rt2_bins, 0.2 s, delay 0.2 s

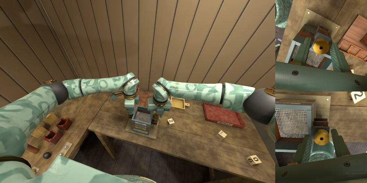R 438 9 1028, 0 0 -100, 27 -96 0, 40. L 438 160 1025, 0 1 -100, 97 24 0, 40. Base. Camera 104 22 1535, 68 19 -71, 28 -96 0

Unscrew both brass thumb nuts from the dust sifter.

0 128 128 128 128 128 37 162 127 128 128 128 128 37 162 128 128 128
